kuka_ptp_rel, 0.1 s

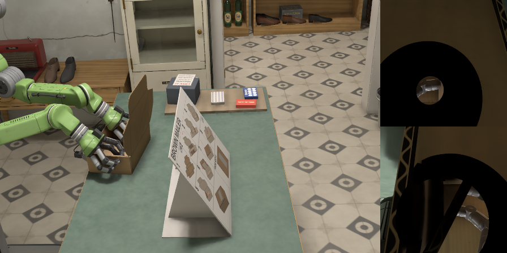R joints -23 -32 52 75 -11 -66 -33, 552 -107 38, 73 -13 -67, 16 99 -1, 33, tips 18 -15 130, 18 34 132, -18 18 132, -18 -16 131. L joints -16 -30 56 65 -3 -55 -54, 581 114 18, 73 2 -68, 0 100 3, 7, tips 19 14 131, 18 -10 128, -18 -11 129, -18 13 130. Torso joints 771. Base. Camera 928 -1497 949, -8 87 -49, 100 6 -6

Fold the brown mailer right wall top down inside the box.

R: GRIP(33.6)
R: SET_thumb({thumb_x 0.0, thumb_y -7.5, thumb_z 0.2})
R: SET_index({index_x 0.0, index_y -4.0, index_z -1.0})
R: SET_middle({middle_x 0.0, middle_y -6.0, middle_z -1.4})
R: SET_ring({ring_x 0.0, ring_y 0.9, ring_z -1.0})
L: GRIP(3.3)
